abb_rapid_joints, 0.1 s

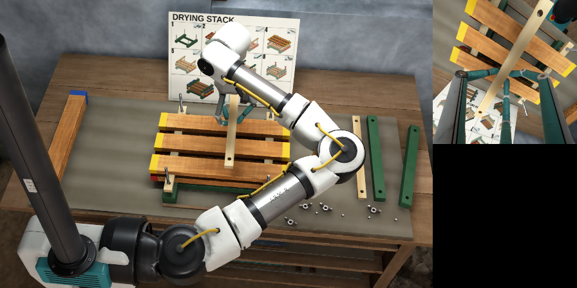R joints 108 57 -86 115 102 -101 -31, 541 -261 203, 0 -1 -100, -1 100 -1, 21, tips 0 -22 199, 10 10 197, -9 10 197. Torso joints 284. Base. Camera -348 -327 1302, 59 7 -81, 10 -99 -1
MoveAbsJ [107.9,56.8,-85.9,115.5,102.2,-100.7,-30.6], vmax, fine, tool0;
g_MoveTo 20.5;
Set_thumb [0.0,-21.7,199.0];
Set_index [10.0,10.2,196.9];
Set_middle [-9.3,10.4,196.8];
Set_torso [284.3];
Set_base [0.0,0.0,0.0];

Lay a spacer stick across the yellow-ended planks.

MoveAbsJ [109.2,50.5,-86.4,117.4,104.3,-98.8,-22.4], vmax, fine, tool0;
g_MoveTo 5.7;
Set_thumb [0.0,-9.7,195.2];
Set_index [6.0,3.2,194.8];
Set_middle [-5.5,3.2,194.8];
Set_torso [282.0];
